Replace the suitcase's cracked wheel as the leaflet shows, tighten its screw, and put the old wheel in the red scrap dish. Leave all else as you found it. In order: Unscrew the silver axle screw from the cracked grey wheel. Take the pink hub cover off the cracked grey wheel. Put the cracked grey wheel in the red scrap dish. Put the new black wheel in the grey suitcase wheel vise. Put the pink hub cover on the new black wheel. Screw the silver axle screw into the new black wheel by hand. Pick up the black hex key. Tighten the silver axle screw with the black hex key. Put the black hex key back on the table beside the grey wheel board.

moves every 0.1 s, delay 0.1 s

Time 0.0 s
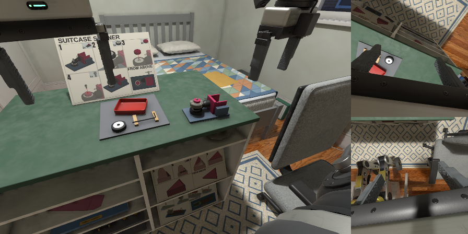C537 R555537340500600500583500556110e606511298 L458532307500600500417500444110e416504255

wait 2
R500501500500499500500
R499503500501497499500
R499506500502495498500
R499508500502493497500
R498510500502491496500
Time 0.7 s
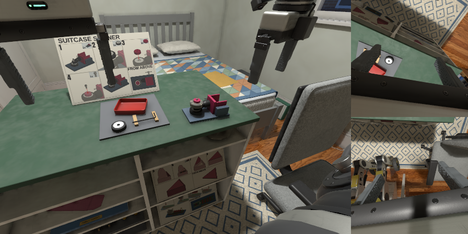C537 R555539340503600503578496563110e606513299 L458531307500600500417500444110e416504255

R497512501503489496500
R496513501505487495500
R495514502506486495500
R493515503507485495500
R489516506510484496500
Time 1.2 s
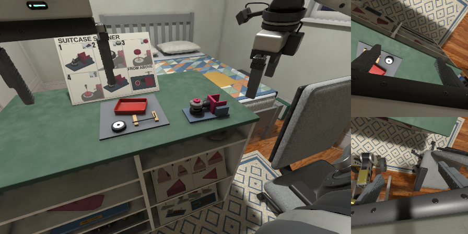C537 R552547341510598515558482579110e606516300 L458531307500600500417500444110e416504255

R484515510514485498500
R477511516518489503500
R472504521520496509500e501512503
R471497524520502514500e501505500
R471490525518506518500e502500498
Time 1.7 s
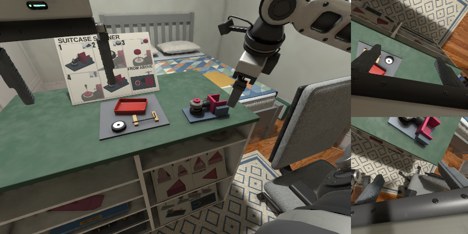C537 R540550350498589545552463576110e606523302 L458532307500600500417500444110e416504255

R471485525517508522500e502501498
R472479525516509526500e502499496
R473474525514509529500e503498495
R474470523512508530500e504496494
R475467521511506532500e503495493
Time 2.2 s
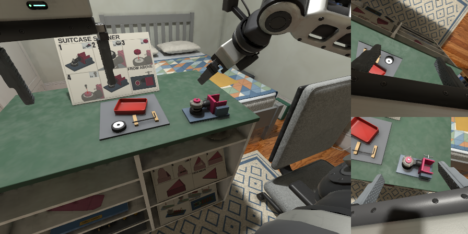C537 R524537364466562571580479556110e607521300 L458532307500600500417500444110e416504255

R477463518510505534500e504496492
R479460514509502535500e504496491
R480459509507499535500e503494491
R481458503505496534500e504495491
R483458497504493533500e505496490
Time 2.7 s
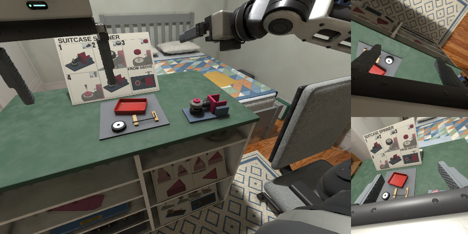C537 R513516369438522576579525557110e609519296 L458531307500600500417500444110e416504255

R485460491503489532500e506498489
R487462484501485530500e505498489
R489466478498482528500e505499489
R492470473496479525500e505500489
R494476468495476522500e506502489
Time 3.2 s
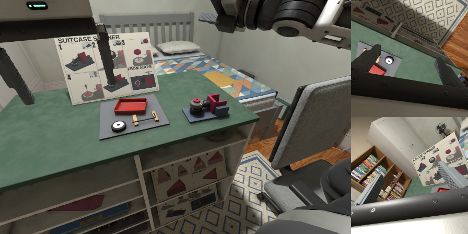C537 R507498357416486552535559573110e612518290 L458531307500600500417500444110e416504255

R497481463493474518500e505502489
R500487459491473514500e505504489
R502495456490471509500e505504489
R505501455489470506500e505505490
R508507455488469501500e505507492
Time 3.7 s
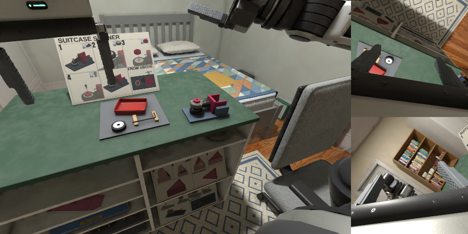C537 R508494337404474513489573567110e615520284 L458531307500600500417500444110e416504255

R511514455489469497500e503507495
R512524457491470492500e502510499
R512534461495471487500e500516507
R508545469502472484500e496519519
R501552481510476483500e491519530
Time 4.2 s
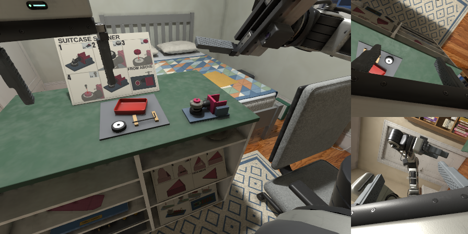C537 R514511315409493459473584546110e615527286 L458531307500600500417500444110e416504255

R493553492516480483500e485516538
R487551500520483484500e482511540
R484549506522485486500e478508539
R484547511523486486500e475505537
R485544514524487486500e474500534 Le500500500
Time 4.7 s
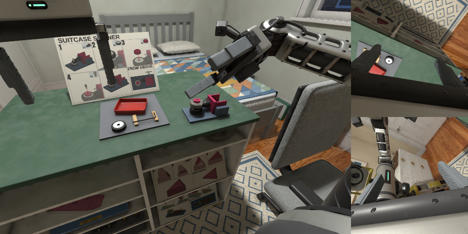C537 R508536316426532441477571567110e605533306 L458531307500600500417500444110e416504255

R486541516524488486500e472495530
R488537518524488485500e472492528
R491533521522488485500e472490525
R493528523522490485500e472488522
R495523524522491485500e474486518
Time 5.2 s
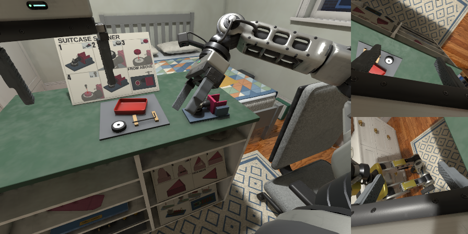C537 R502556328456576452475541588110e590529320 L458531307500600500417500444110e416504255

R496518525520491486500e476486515
R498514525519492487500e477484512
R499510525518493487500e480484509
R500505524517494488500e480486508
R501502523515495489500e483487506
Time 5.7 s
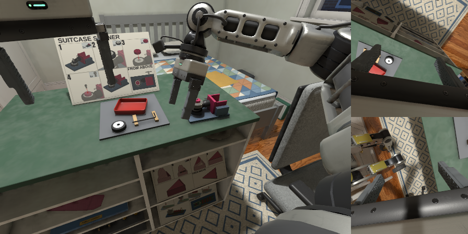C537 R501562340480595474469519593110e578521326 L458531307500600500417500444110e416504255

R501501521514496490500e484489505
R501499519513497491500e486487503
R501497516511497492500
R501496514509498493500
R501497511506499495500
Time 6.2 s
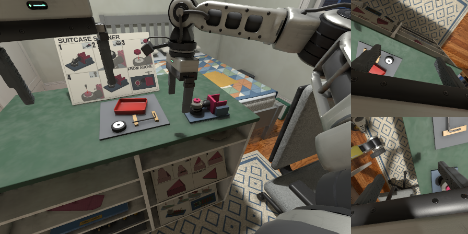C537 R501561350497600495465503594110e571515328 L458531307500600500417500444110e416504255

R501498508504499497500
R501499504503499498500
hold
hold
hold
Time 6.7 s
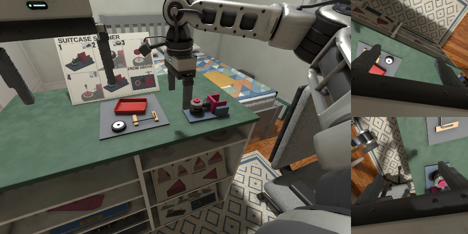C537 R502561352500600500464500593110e569514328 L458531307500600500417500444110e416504255

B500500494
B500500481
B500500465
R501500501 B500500451
R502500500 L501500501 B500500440
B500500433
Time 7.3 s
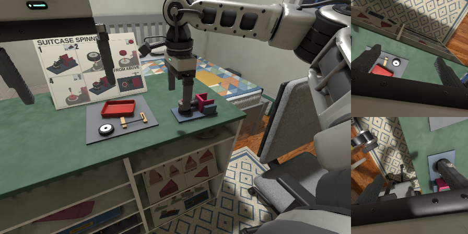C537 R502561352500600500464500593110e570514328 L458531307500600500417500444110e416504255

L501500500 B500500429
B500500429
B500500434
B500500443
B500500454
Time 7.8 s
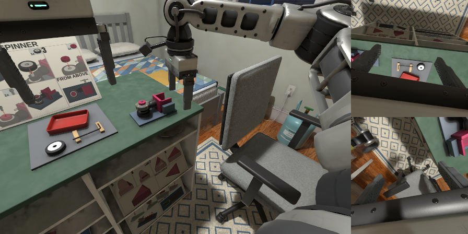C537 R502560352500600500464500593110e572514327 L458531307500600500417500444110e417504257

R499500500 B500500467
B500500483
R499500500 B504500496
R498500500 L498500499 B515500501
B530500501
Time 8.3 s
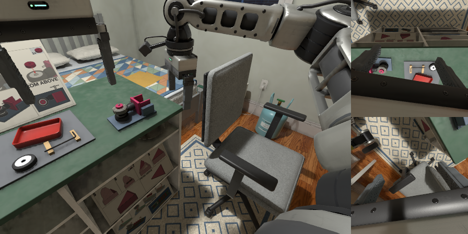C537 R501560352500600500464500593110e569514329 L458531307500600500417500444110e416504256

B543500500
B553500500
B559500500
B560500500
B556500500
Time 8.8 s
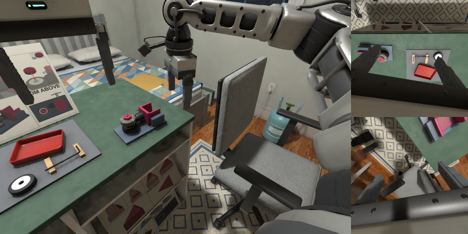C537 R502561352500600500464500593110e569514328 L458532307500600500417500444110e416504255

B548500500
B537500500
B524500500
B510500500
hold
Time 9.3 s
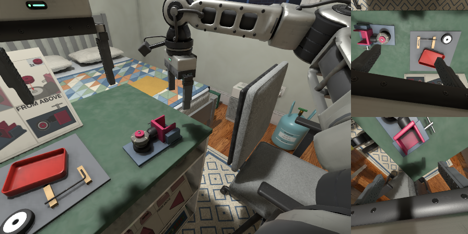C537 R502561352500600500464500593110e569514328 L458532307500600500417500444110e416504255

hold
hold
hold
hold
hold
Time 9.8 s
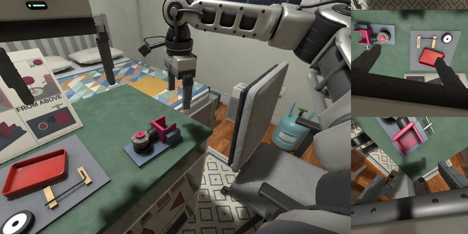C537 R501560352500600500464500593110e569514328 L458531307500600500417500444110e416504255

R491503494500499500500 L499505497501492500500e495494494
R480505487500498500460 L498510495501482500500e491487486
R470507481500498500460 L496514492502474500500e489483482
R464509477500498500460 L496517490503469499500e487488482
R461511475500497500460 L496519489503466499500
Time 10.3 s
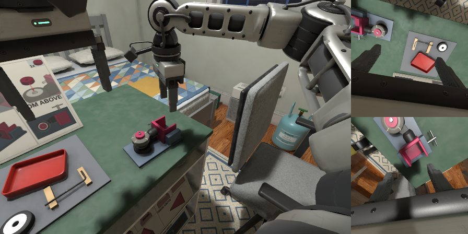C537 R490564344500600500462500592065e560513330 L457537304500600503442502419110e411499249

R460512474500497500460 L495519489503464499500
R465515477500497500481 L495519489503463498500
R472519482 L495520489503463497462
R484521490500499501500 L496520489503464497500
R495519497 L496519489503464497500e491496487
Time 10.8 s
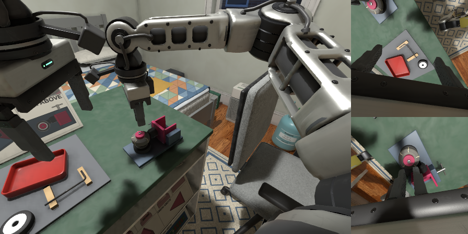C537 R474573333500600500458500591015e546514332 L454549297499600509513509401072e404499242

R500512500 L496519489503464497500
L495519488503464497500
L495520488503464496500
L496520489503463495500
L496520489503463495500
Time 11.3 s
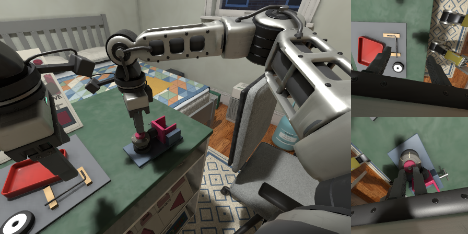C537 R474575333500600500458500591015e546515332 L452560291498599514573511432072e400498235

L496519489503464495500e495496490
L495519489503464495500e496496490
L495519489503464494500e496498491
L496518489503466494500
L496516490503470495500
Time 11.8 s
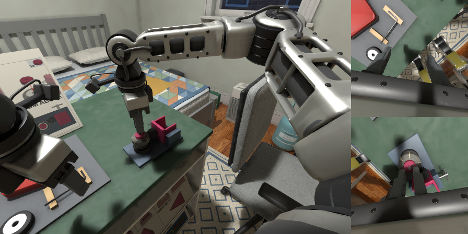C537 R474575333500600500458500591015e546515332 L449570285498598519600504491072e398497230

L497513493503476496500
L498509495502483497500
L499505497501491498500
L500502499500497499500
hold
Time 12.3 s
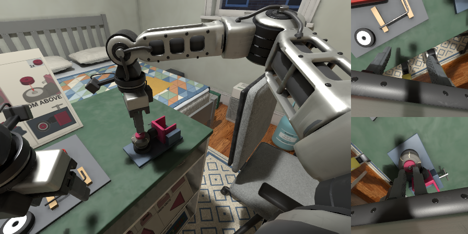C537 R474575334500600500458500591015e546515332 L449574283498598521599500513072e396497229

L500500500
hold
R500502500
R499504501
R499505501
R499505500500500499500
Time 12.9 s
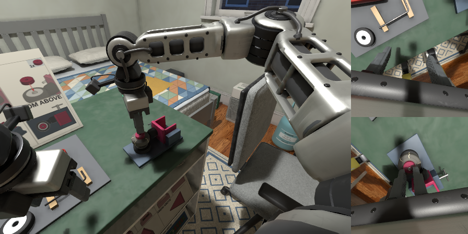C537 R473577334500600500458500591015e546516333 L449574283498598521599500512072e397497229

R500505500
R500505500
R500505500
R500505500
R500505500
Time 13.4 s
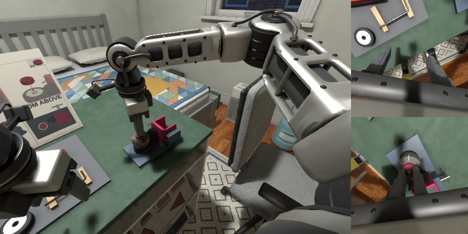C537 R473579334501600500458500591015e545517333 L449574283498598521599500512072e397497229

R500505500
R500505500
R500505500
R500500500
hold
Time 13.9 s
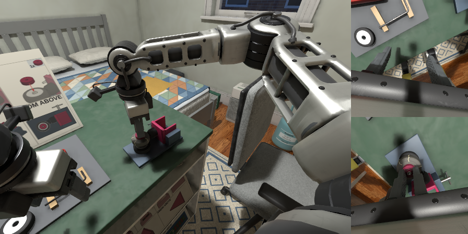C537 R473581334501600500458500591015e545518333 L449574283498598521599500512072e397497229

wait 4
R500500499
R500499499500500500485
hold
hold
hold
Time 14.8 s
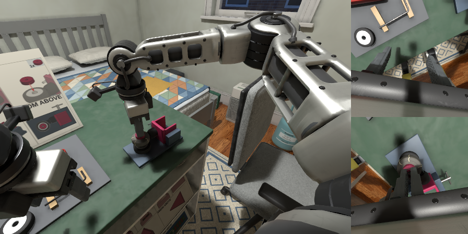C537 R473580334500600500458500591007e545518333 L449574283498598521599500512072e397497229

R500500500500496500500
R500500500500477500500
R500500500500457500500
R500500500500448500500
R500500500500446500500
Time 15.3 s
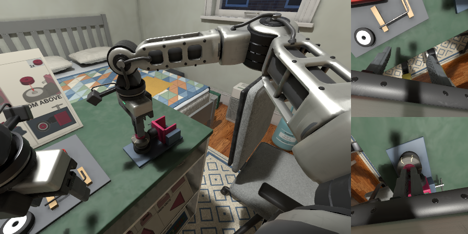C537 R473580334500600500424500565007e545519333 L449574283498598521599500512072e397497229

R500500500499446500500
R500500499499446500500
R501500499500446500500e500501500
R501500499500446500500
R501500500500446500500
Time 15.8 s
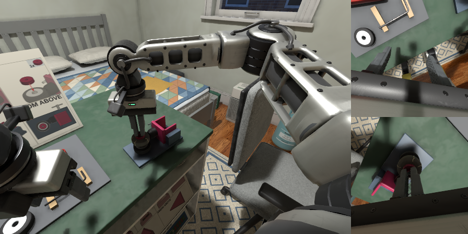C537 R473580334500600500405500470007e545521334 L449574283498598521599500512072e397497229

R501500500500446500500
R501500500500446499500
R501500500500446499500
R501500500500446499500e500499500
R501500500500446500500
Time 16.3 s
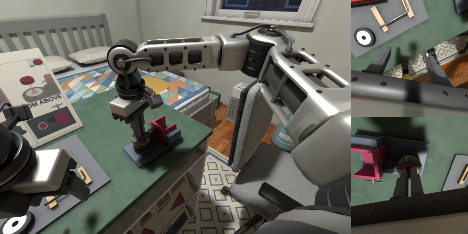C537 R473580334500600500484500401007e545523334 L449573283498598521599500512072e397497229

R501500500500446500500
R501500500500446499500
R501500500500446499500
R501500500500446499500
R501500500499445500500
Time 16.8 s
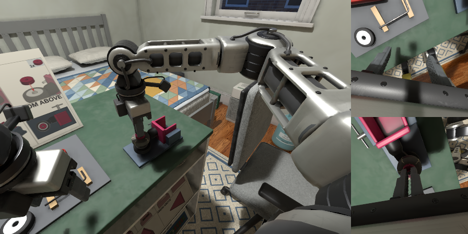C537 R473580333500600500568500427007e545525334 L449574283498598521599500512072e397497229

R501500500499445500500e500500500
R501500500500446499500
R501500500501446499500
R501500500500446500500
R501500500500446500500
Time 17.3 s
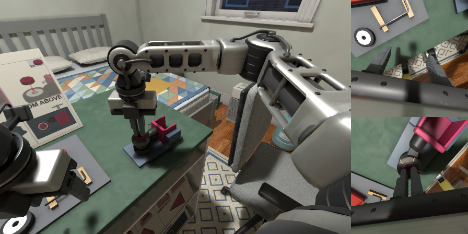C537 R473580333500600500598500520007e546526334 L449574283498598521599500512072e397497229

R501500500500446499500
R500500500500446499500
R500500500500446499500e499499500
R500500500500450500514
R500500500500468500509
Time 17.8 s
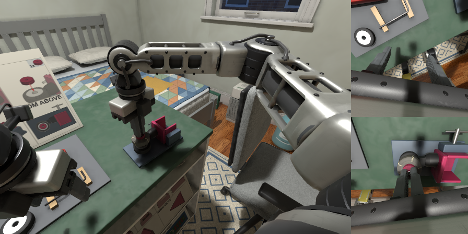C537 R473580333500600500536500593007e545527334 L449574283498598521599500512072e397497229

hold
R500500500
R500500500500504500500
R500500500500523500500
R500500500500544500500
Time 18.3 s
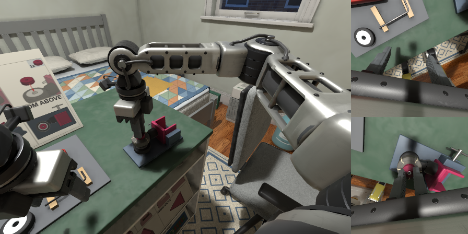C537 R473581333500600500524500597016e545528334 L449574283498598521599500512072e396497229

R500500500500553500500
R500500500500555500500e500495499
R500500500500556500500
R500500500500556500500
R500500500500555500500
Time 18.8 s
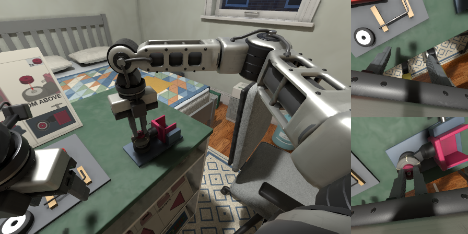C537 R473579334501600500597499523016e545525334 L449573283498598521599500512072e397497229

R500500500500555500500
R500500500500556500500
R500500500500556500500
R500500500501555500500e501495500
R500500500501555500500
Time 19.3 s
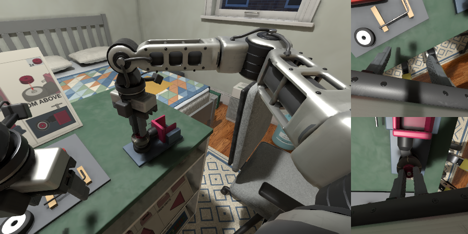C537 R473580334501600500576499435016e545524334 L449573283498598521599500512072e397497229

R500500500500555501500
R500501500500556501500
R500500500500556500500e500494499
R500500500500555500500
R500499500500555500500
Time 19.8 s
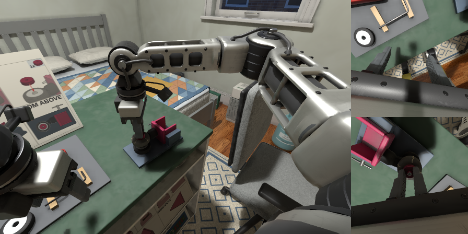C537 R473580334500600500473500404016e545523334 L449574283498598521599500512072e397497229

R500500500500556500500
R500500500500556500500
R500500500500555500500
R500500500500555500500e499494499
R500500500500556500500
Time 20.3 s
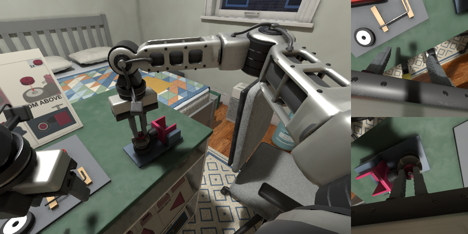C537 R473581334500600500407500464016e545521334 L449574283498598521599500512072e396497229

R500499500500556500500
R500500500500555500500
R500500500500555500500
R500500500500555500500e498494499
R500500500500555500500
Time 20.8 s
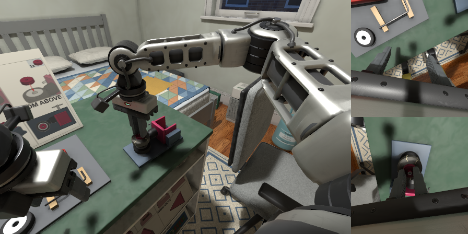C537 R473580333500600500421500562016e545519333 L449574283498598521599500512072e397497229

R500500500500552499500
R500500500500533500500
R500500500500512500500
hold
hold
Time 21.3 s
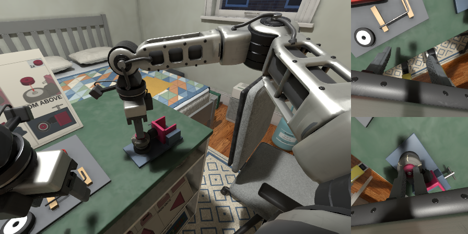C537 R473581333500600500471500596016e545518333 L449574283498598521599500512072e396497229

R500500500500500500484
hold
hold
hold
R500500500500496500500
